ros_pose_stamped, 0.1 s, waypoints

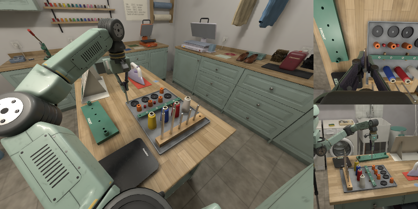R 732 -74 1076, 0 0 -100, 18 -98 0, 6. Base. Head -24 40. Camera 234 -34 1358, 70 -31 -64, -40 -91 0
pose: {position: {x: 0.7323, y: -0.0741, z: 1.0757}, orientation: {x: 0.996, y: 0.088, z: -0.002, w: 0.002}}
gripper: {position: 0.0062}
base: {forward: 0.0000, left: 0.0000, turn_left: 0.000}
head: {pan: -0.416, tilt: 0.697}

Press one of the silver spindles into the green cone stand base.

pose: {position: {x: 0.7970, y: 0.0341, z: 1.0505}, orientation: {x: 0.996, y: 0.084, z: 0.001, w: 0.001}}
gripper: {position: 0.0002}
base: {forward: 0.0001, left: -0.0004, turn_left: 0.001}
head: {pan: -0.414, tilt: 0.696}
